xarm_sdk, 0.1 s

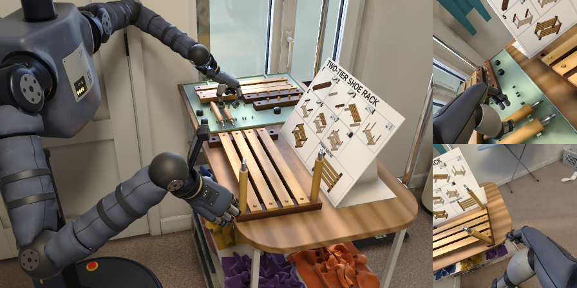R 481 -203 164, -19 73 -65, 89 -15 -43, 96, tips 15 -12 123, 21 106 124, 4 106 125, -13 107 122, -28 104 102. L 457 441 57, 0 0 -100, -93 -36 0, 27, tips 15 -26 125, 24 -67 125, 6 -68 126, -10 -40 66, -21 -39 60. Base. Camera 587 -968 806, -10 83 -55, 99 12 -1
right.set_servo_cartesian([481.0, -202.6, 164.1, -146.5, -38.5, 58.0])
right.set_gripper_position(850)
right.move_thumb(15.0, -12.1, 123.1)
right.move_index(21.1, 105.7, 124.2)
right.move_middle(4.0, 106.3, 125.3)
right.move_ring(-12.5, 106.7, 121.6)
right.move_little(-28.1, 104.4, 102.2)
left.set_servo_cartesian([457.2, 440.8, 57.2, 179.9, 0.0, -69.1])
left.set_gripper_position(238)
left.move_thumb(15.2, -25.7, 124.9)
left.move_index(24.0, -67.5, 125.1)
left.move_middle(6.5, -67.8, 125.6)
left.move_ring(-9.9, -40.1, 66.4)
left.move_little(-21.5, -39.4, 59.6)
base.move(0.0, 0.0, 0.0)

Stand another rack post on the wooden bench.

right.set_servo_cartesian([481.0, -202.4, 164.0, -146.5, -38.5, 58.0])
right.move_thumb(14.9, -12.0, 123.1)
left.set_servo_cartesian([456.9, 439.4, 37.1, 179.9, -0.5, -69.1])
left.set_gripper_position(239)
left.move_thumb(15.3, -25.5, 124.4)
left.move_index(24.2, -67.1, 125.3)
left.move_middle(6.5, -68.5, 125.2)
left.move_ring(-10.0, -40.2, 65.9)
left.move_little(-21.2, -39.2, 60.0)
base.move(-0.3, 0.0, 0.0)
